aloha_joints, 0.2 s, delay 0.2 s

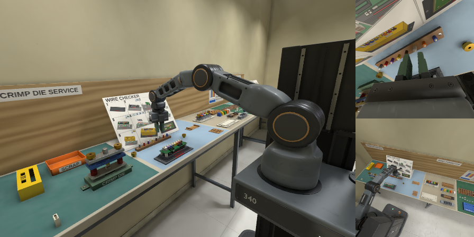R joints 87 61 51 0 68 16, 91 -616 75, 0 -1 -100, -97 23 0, 17. Torso joints 467. Base. Camera 572 111 366, -63 -74 -26, -76 65 -3
[1.521, 1.058, 0.893, -0.001, 1.184, 0.281, 0.18, 0.467, 0.000, 0.000, 0.000]

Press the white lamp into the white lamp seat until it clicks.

[1.527, 1.187, 0.752, -0.001, 1.198, 0.275, 0.18, 0.467, 0.000, 0.000, 0.000]
